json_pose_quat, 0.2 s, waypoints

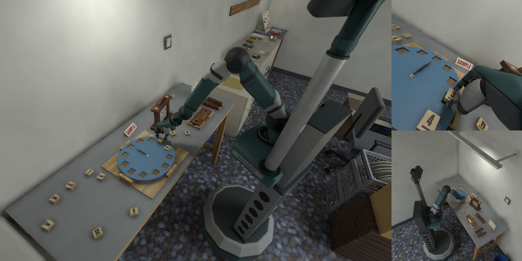R 471 391 68, -10 23 -97, 92 39 0, 15, tips 15 25 124, 15 65 125, 7 45 63. Base. Camera -206 744 847, 54 -49 -68, -61 -79 9
{"arm": {"position": [0.471, 0.391, 0.068], "rotation": [0.103, -0.550, -0.826, -0.069], "gripper": 0.015, "thumb": [0.015, 0.025, 0.124], "index": [0.015, 0.065, 0.125], "middle": [0.007, 0.045, 0.063]}, "base": [0.000, 0.000, 0.000]}

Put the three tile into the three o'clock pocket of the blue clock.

{"arm": {"position": [0.471, 0.392, 0.061], "rotation": [0.104, -0.546, -0.828, -0.068], "gripper": 0.000, "thumb": [0.016, 0.034, 0.122], "index": [0.016, 0.056, 0.123]}}
